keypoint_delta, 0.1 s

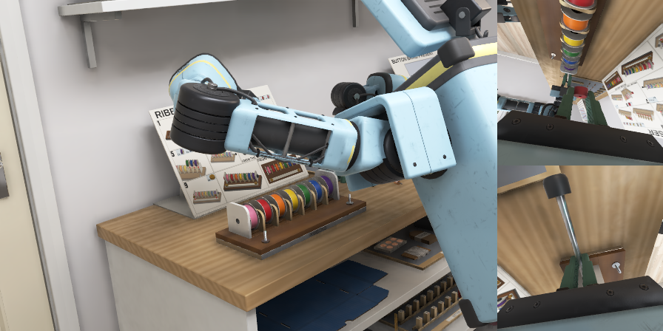R 199 463 1426, -14 98 -14, 67 -1 -74, 9. L 12 306 1313, 51 71 49, -68 0 73, 23. Base. Camera 523, -2 28 96, 100 8 0

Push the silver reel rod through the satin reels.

R481500482504500494493500507 L500500500507500492492500508 B500500500
